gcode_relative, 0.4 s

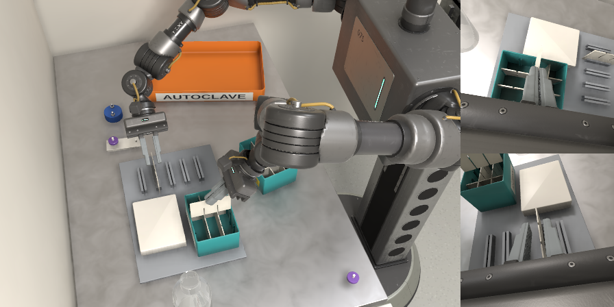R 660 -59 88, -3 84 -55, 100 4 0, 19. L 541 135 147, 67 2 -74, 3 -100 0, 1. Camera 657 810 1174, -15 -61 -78, -97 23 0

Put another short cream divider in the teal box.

T1 G91 G1 X0.6 Y-0.7 Z-8.3
T2 G91 G1 X-0.3 Y0.0 Z-9.7 A0.0 B0.0 C0.0 S0.0
